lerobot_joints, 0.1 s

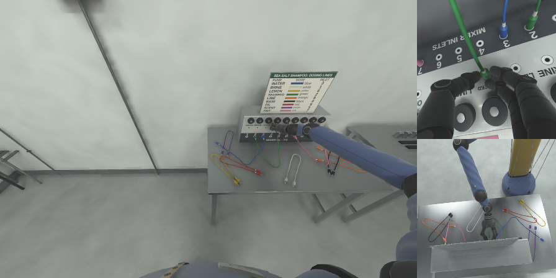R joints 50 59 -63 83 -22 -27 16, 1010 -563 1037, 79 -4 -61, 24 93 26, 12, tips 0 -23 177, 15 16 178, -15 7 175. Torso joints 927. Base. Camera 141 -11 1748, 73 -1 -68, -1 -100 -1
{"j1.pos": 50.2, "j2.pos": 59.1, "j3.pos": -63.1, "j4.pos": 82.8, "j5.pos": -22.1, "j6.pos": -26.5, "j7.pos": 15.6, "grip.pos": 8, "thumb_x.pos": 0.0, "thumb_y.pos": -22.9, "thumb_z.pos": 176.6, "index_x.pos": 15.2, "index_y.pos": 15.8, "index_z.pos": 178.5, "middle_x.pos": -15.2, "middle_y.pos": 6.8, "middle_z.pos": 175.2, "t1.pos": 927.1, "forward.pos": 0.0, "left.pos": 0.0, "turn_left.pos": 0.0}

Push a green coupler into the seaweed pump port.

{"j1.pos": 50.6, "j2.pos": 59.8, "j3.pos": -64.3, "j4.pos": 83.7, "j5.pos": -21.7, "j6.pos": -26.5, "j7.pos": 16.4, "grip.pos": 20, "thumb_x.pos": 0.0, "thumb_y.pos": -30.9, "thumb_z.pos": 176.6, "index_x.pos": 15.2, "index_y.pos": 24.8, "index_z.pos": 178.5, "middle_x.pos": -15.2, "middle_y.pos": 25.8, "middle_z.pos": 177.2, "t1.pos": 927.0, "forward.pos": -0.1, "left.pos": 0.0, "turn_left.pos": 0.0}
